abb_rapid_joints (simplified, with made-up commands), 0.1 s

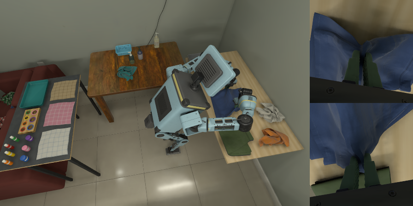R joints 135 21 -104 87 -76 82 -26, 550 -84 929, 2 0 -100, 100 -2 2, 10. L joints 126 29 -91 91 94 -91 -29, 553 134 926, 2 0 -100, 100 -1 2, 9. Torso joints 362. Base. Camera -279 -735 2207, 7 55 -83, 98 -18 -4
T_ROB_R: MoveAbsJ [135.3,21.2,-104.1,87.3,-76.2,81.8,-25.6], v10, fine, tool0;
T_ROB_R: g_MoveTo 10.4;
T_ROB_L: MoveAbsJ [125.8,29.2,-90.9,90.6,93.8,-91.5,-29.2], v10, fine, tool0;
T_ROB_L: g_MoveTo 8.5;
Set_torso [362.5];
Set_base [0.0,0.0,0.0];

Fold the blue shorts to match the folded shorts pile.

T_ROB_R: MoveAbsJ [137.6,21.0,-104.0,86.5,-74.1,83.0,-26.4], v150, fine, tool0;
T_ROB_R: g_MoveTo 5.1;
T_ROB_L: MoveAbsJ [127.6,28.8,-89.9,89.9,95.0,-93.5,-29.4], v150, fine, tool0;
T_ROB_L: g_MoveTo 5.6;
Set_base [0.1,-0.1,0.0];
